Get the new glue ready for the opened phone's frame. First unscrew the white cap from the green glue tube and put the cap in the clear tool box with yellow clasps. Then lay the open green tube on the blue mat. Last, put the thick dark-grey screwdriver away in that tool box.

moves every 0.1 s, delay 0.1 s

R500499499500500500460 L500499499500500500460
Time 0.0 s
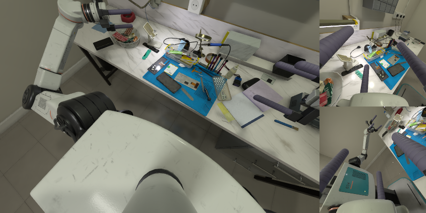C568 R577561296419507559559513580116e635567162 L464575401597507524525458413116e372606300

R498501501501500499460 L503500498499500501460
R494504505502500498460 L507503498497501501460
R487510511504499497460 L515508498495501503460
R481515518506498495460 L523512498491501505460
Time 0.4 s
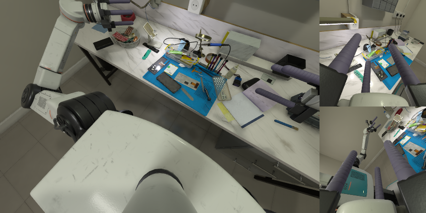C568 R575562298419507559559510580070e636565163 L467576401597509523525456414076e371605300

R476520524507498493463 L531516497488502506460
R472523529509498491500 L536519496487503508462
R470524531510498490500 L538520495486503508500
R469525531510498491500 L539521495485502508500
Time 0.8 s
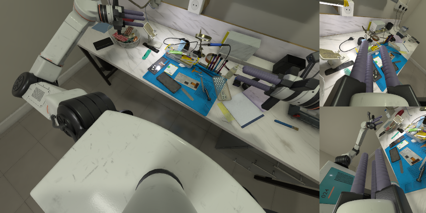C568 R563572310418510556556494583022e640553177 L481584400596523517527443422035e371597307

R468526531510498491500 L539521494485502509500
R468526532510498490500e507506554 L540521494485503509500
R469525531510498490500e504512553 L539520495485503508500
R471523530510499491500e501513550 L537519495485502508500
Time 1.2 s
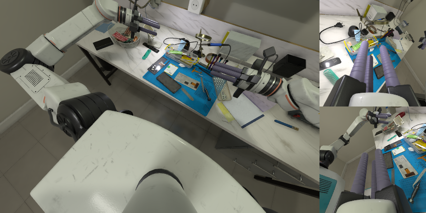C568 R549583325417514554549473583022e644550202 L499594398592538505532430437035e374581320

R472522529510499492500 L536518494486502508500
R472522528509498492500 L536518494487503507500
R473523529509499492500 L535519497488502507500
R475521527509499492500 L535519501490501506500
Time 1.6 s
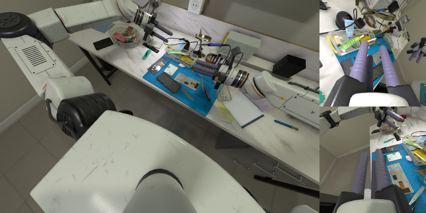C568 R535594338417517553542456579022e642556224 L516603396587548491539421452035e386561334

R479517522508499493500 L533519504492501505500
R485511516506500495500 L528517507495501503500e536494524
R491506509503500497500 L522514508498500501500e525509518
R496501504 L514510507e516511512
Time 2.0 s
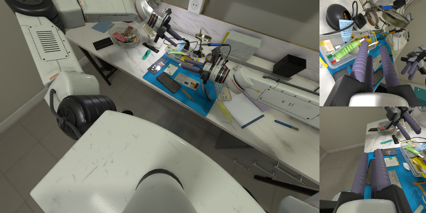C568 R527601346417519553536445575022e638563238 L528611398584553484543419460035e402552346

L508505505e510506507
R501499498
L501499499
hold
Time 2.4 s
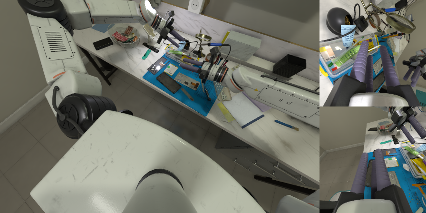C568 R526602348418520553535444575022e638563240 L532615401584553484543419460035e407555349

hold
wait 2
R500498498 L500497498
hold
hold
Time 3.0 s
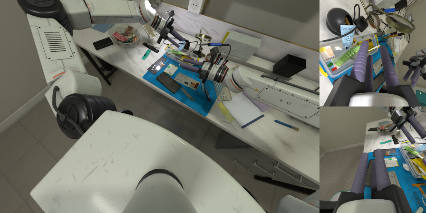C568 R526602347418520553535444575022e638563240 L532615401584552485543419460035e406555349

R501499498 L500499499500500500494
L501502498
L502506498500501500500e503508503
R500499499 L504513498e505514505
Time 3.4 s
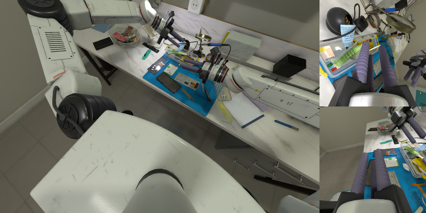C568 R526602347418520553535444575022e638563239 L533615401584552484543419460029e406555349

L506520498499501499500
L507523497
L507523497e508516506
L506519497500500499500
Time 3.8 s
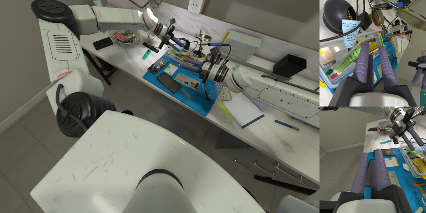C568 R526602347418520553535444575022e638563239 L535625400584552483542418460029e409561351

L504516497
L502511498e506510504
L501507499e503509502
L500503499e501508501
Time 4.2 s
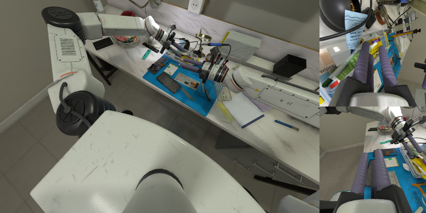C568 R526602347418520553535444575022e638563239 L537632400584551482541418460029e411566352

L501501499e502504501
hold
hold
hold
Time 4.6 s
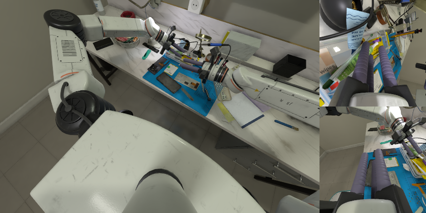C568 R526602347418519553535444575022e638563240 L537632400584551482541418460028e411568353

L500500499500500500485
hold
hold
hold
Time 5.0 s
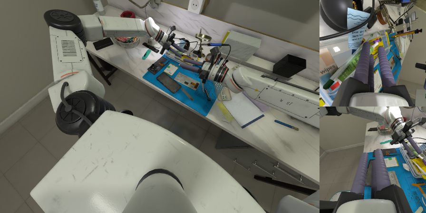C568 R526602347418520553535444575022e638563240 L537633400584551482541418461024e410568352

hold
hold
hold
hold
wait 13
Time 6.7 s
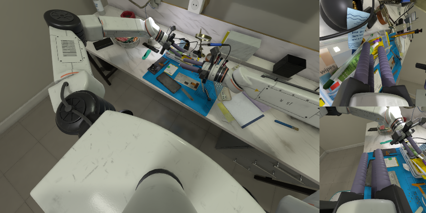C568 R526602347418519553535444575022e638563240 L537633400584551482541418461024e410568352

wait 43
R500499499499501501500 L501498497
R499499499497501502500 L501497496
R498500500493502505500 L502493495
R497500501490502507500 L502488495501500500500
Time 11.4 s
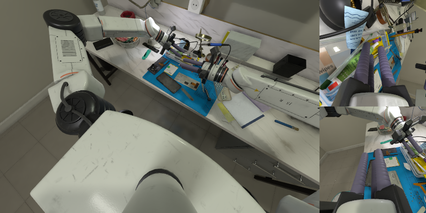C568 R526602348418519554538448577022e638563240 L537632399584551482541418461024e410568352

R496500501488503508500 L501482493
R496500502486504509500 L498477491500501501500
R495500502485504510500 L492475487500502500500
R496500502485503510500 L486475481500503499500
